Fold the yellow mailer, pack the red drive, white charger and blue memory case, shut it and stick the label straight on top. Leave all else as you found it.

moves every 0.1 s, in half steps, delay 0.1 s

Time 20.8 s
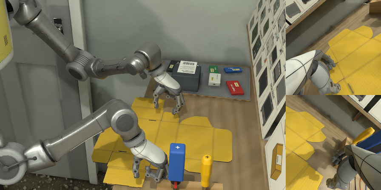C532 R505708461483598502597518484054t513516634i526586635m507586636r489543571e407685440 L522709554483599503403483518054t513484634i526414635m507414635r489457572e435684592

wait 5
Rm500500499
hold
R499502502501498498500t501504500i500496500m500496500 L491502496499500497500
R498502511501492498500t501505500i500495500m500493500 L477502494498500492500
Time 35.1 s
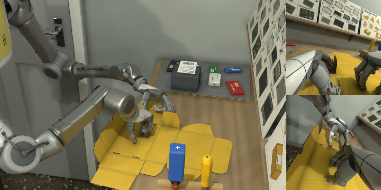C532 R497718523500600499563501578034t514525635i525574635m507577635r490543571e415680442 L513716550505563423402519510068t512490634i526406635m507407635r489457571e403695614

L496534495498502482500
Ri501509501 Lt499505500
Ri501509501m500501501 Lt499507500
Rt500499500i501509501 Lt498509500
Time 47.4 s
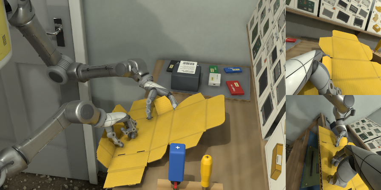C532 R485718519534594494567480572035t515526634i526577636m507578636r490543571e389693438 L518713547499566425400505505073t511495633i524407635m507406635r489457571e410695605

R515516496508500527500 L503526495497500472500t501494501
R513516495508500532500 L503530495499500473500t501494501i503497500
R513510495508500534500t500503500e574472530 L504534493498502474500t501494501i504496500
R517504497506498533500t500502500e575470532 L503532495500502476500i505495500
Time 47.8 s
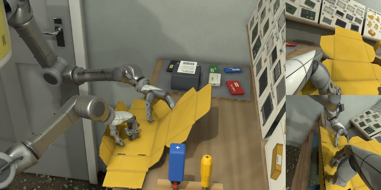C532 R486718518516599497570491571034t515527634i526577636m507577636r490543571e398689437 L518715547509563423402519503067t512492634i523410636m507406635r489457571e405697604

R530496499503488521500 L499528497i504496500
R545490501500480510500t500498501 Lt500500501
R552500501501478503500t499496501 Lt500502500
R547518503501482503500t499496500 Lt499504500
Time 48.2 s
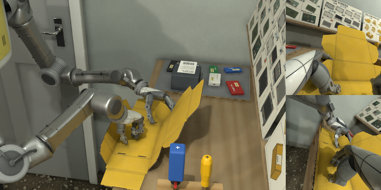C532 R490716519500600499565501576032t515529634i526577636m507577636r490543571e410682436 L518716547513561422403525503065t512486634i526405636m507406635r489457571e403698604

R529530500500490500500 Lt499505500i502500499
R513532499500496500500 L502524497503502488500t499505500
R503532495i500502500 L501514496t499506500i502500499
Ri500503500 L501504496505502486500t499508500
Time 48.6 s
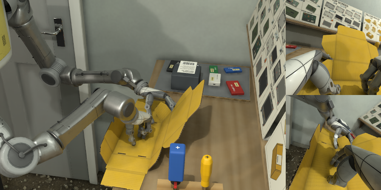C532 R495718520500600499558500582034t514524634i526574635m507576635r490543571e415678437 L518716547514561422403525502064t512487634i526406635m507406635r489457571e403698604

Rt500501500i500504500m500502500 L492498497t498509500i501500500
Ri500505501m500503501 L483496500503504495500t498510500
Ri500506501 L474500499502504504500t498511500
Rt500503501i500507502m500504502 L472506498502502511500t499508500
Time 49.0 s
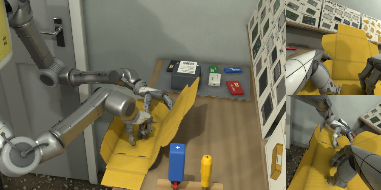C532 R496718520499600499558502582034t514523634i525573634m507574634r490543571e416678437 L516715548515561422404527503068t512490634i526405635m507406635r489457571e400699604

Ri500508502m500505502 L472510498504502515500i501504501
Rt500503501i500508502 L475516498504502515500t500499500i500507501
Ri500508502 L481522497502502504500t501495500i500509502
Rt500503500i501509502m501505502 L489528495500502490500i499511502
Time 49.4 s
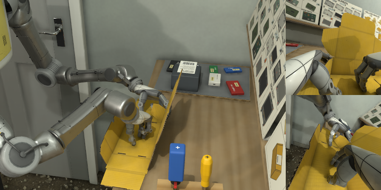C532 R496718520499600498558502582034t514524635i525574635m507575635r490543571e416678437 L511715548509564423402519504079t511498634i528399635m507406635r489457571e397699606

L492532494500502483500t501495500i498512501
Ri501509502 L494536494500502483500i498512501
L500538493502502487500t501497500i499510500m501502500
Ri500509501 Li500511500
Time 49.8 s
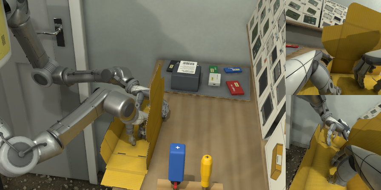C532 R495718520500600499558501582034t514526635i526575635m507577635r490543571e416678437 L508715549514561422403525503072t512493634i526403636m506405636r489457572e394699607

Rt500501499 Li500512500
Rt500500499 L503538492t500497501i500512500
R503530495i501510501m500504501 Lm500503499
R503522495t499496500i501514501m500508501 Li499513499
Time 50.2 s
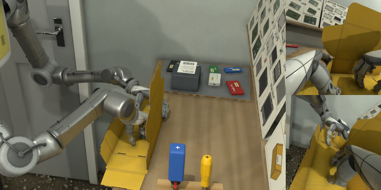C532 R495718520500600499558500582035t514525634i525576635m507577635r490543571e416678437 L509715549513561422403525503072t512493633i526404636m507405636r489457571e394699606

R503510495t499492500i500519501m500513501 Lt501496501
R505488496t498488500i500522500m500516501 Li499513500m500503500
R502466497499504502500i500518499m500513500 Li499513500
R497448491503514499500t499497500i500500499m500502499 Lt501495502i498513500
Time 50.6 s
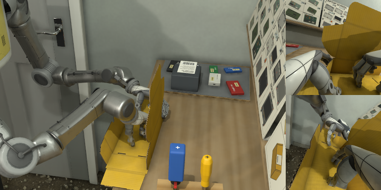C532 R495717519500600499558501582055t513519634i526592636m507588636r490543571e416678437 L509715549513561422403524503072t511494633i526405635m507406635r489457571e394700606

R488446482506526499500i500491500m500495499 Lt501494502
R484446474507534500500i500489501m500494500
R483450472509538501500m500496500 Lt501494501i498514500
R484456467511540502500i500497500m500498500
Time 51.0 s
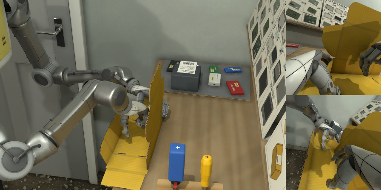C532 R492705517501600502570498572057t513515634i526589635m507588635r490543571e412679434 L509715549513561422403524503071t511493634i526405635m507406635r489457571e394699606

R485464458511540502500
R489482437511540505500 Lt501493500i498515499
R493502418513540506500
R495514407514538507500
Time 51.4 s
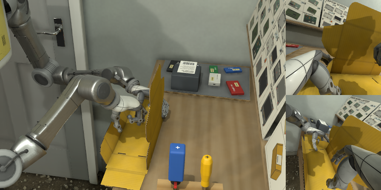C532 R488696509502600510587493549055t513515634i526586635m507586635r490543571e404684432 L509715549513561422403524503071t511493634i526405635m507406635r489457571e394699606

R496518406516538508500
R496518406516538508500 Lt501492501i498515499
R500520408514538507500
R509528415512536508500 Lt501491501i499516499m501503500
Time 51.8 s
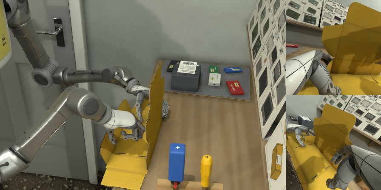C532 R486697491502598521597493523055t513515634i526586635m507586635r490543571e391688427 L509715549513561422403524503071t511493634i526405635m507406635r489457571e394699607

R523538426510532510500
R546552449507524512500
R563560468502518511500
R560554483500512507500 Lt502491500i498517499
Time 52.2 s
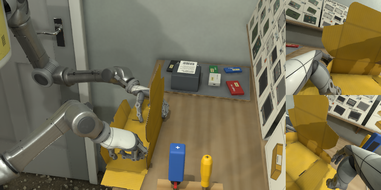C532 R489703476502596528600498500055t513515634i526586635m507586635r490543571e386690427 L509715549513561422403524503071t511493634i526405635m507406635r489457571e394699606

R543538490499508504500 Lt502490500
R522522496
Lt502489500m500502500
Li498517499
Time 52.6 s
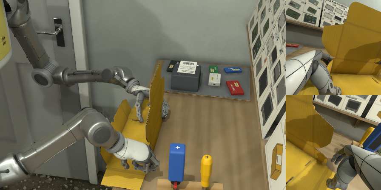C532 R497710474499596528600503493055t513515634i526586635m507586635r490543571e391689430 L509715549513561422403524503071t511493634i526406635m507406635r489457571e394699606

Lm499502500
hold
Lt500497501i497517499
R503508495 Lt500501501
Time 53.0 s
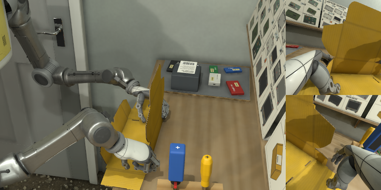C532 R497710474500596528600502493055t513515634i526586635m507586635r490543571e391689430 L509716549514561422404526503060t513483633i526406635m507407635r489457571e394699607

R504510493 Lt499503502
Lt499505501
Lt499507501
Lt498509501
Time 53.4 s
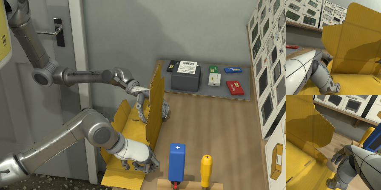C532 R497710474500596528600502493055t513515634i526586635m507586635r490543571e391689430 L509716549514561422404527504060t513483634i526406635m506407635r489457571e394699607

Lt498510501m501500500
Lt498512501
Lt498514500
R507512504 Lt498515500
R510514514499498502500 Lt497517500i498516500m500499500
R508516527501498503500 Lt497518500
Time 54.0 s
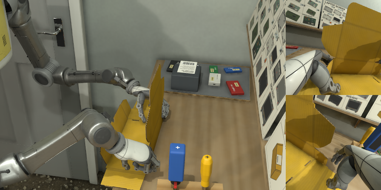C532 R498711474500596528600502494055t513515634i526586635m507586635r490543571e391689430 L510716549514561422404527504060t513484634i525408635m507407635r489457571e394699607

R503516536503498499500 Lt497519499
R483516532503498495500 Lt497521499i498514499
R463516523503496492500 Lt497522498
R454516525504494491500 Lt497523498i499513499
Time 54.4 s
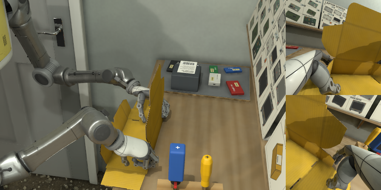C532 R495712481501596529600500495055t513515634i526587635m507586635r490543571e390691433 L510715549514561422404528504061t513485634i525409636m507407635r489457571e394699607

R458516530501492491500 Lt496524497i499512499
R469516539497492491500 Lt496525497
R479516549494492491500i500498500 Li499511499
R491514552492496490500
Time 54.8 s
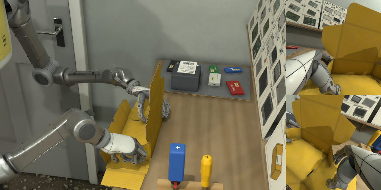C532 R487714488507596528600492500055t513515634i525587635m507586635r490543571e380695435 L510715549515561422404528504062t513487634i525409636m507407635r489457571e394699607

R500514553491498489500 Lt496524497i499510499
R511516556491502484500i502498500 L491536492i499509499
R521516555492506480500e522510575
R531516550493510478500e532504563 Lt497522497i499508499
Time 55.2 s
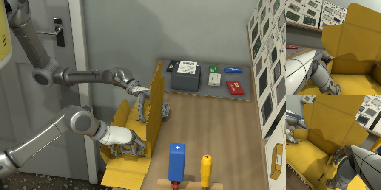C532 R488715499517596522598482500054t513516634i525585635m507586635r490543571e378698443 L510716549515561422404528503063t513487633i525409635m507407635r489457571e394699607

R535514538493510478500e539500553 Lt497520497
R512508501498502496500e535496516 Lt497518498i499508499
R481504463505490518500i500501500 Lt497516499
R472500430508484527500 Li500508500
